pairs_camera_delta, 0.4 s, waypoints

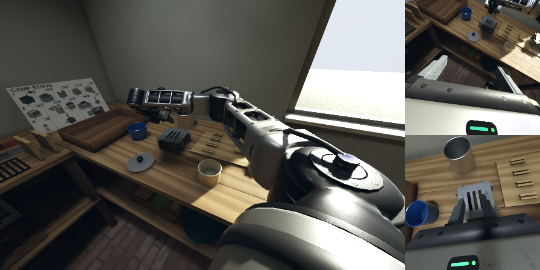R -169 -71 654, 24 23 94, 94 18 -28, 36. L -297 79 77, 0 9 100, 100 6 -1, 110. Base. Head -51 33. Camera 1216, 0 -84 -54

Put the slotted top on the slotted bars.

R: position x=-1 y=-1 z=-1 rotation rx=+0.0 ry=+0.3 rz=+0.2 grip=+74 | L: position x=+0 y=+0 z=+0 | base forward=+0 left=+0 turn_left=+0.0
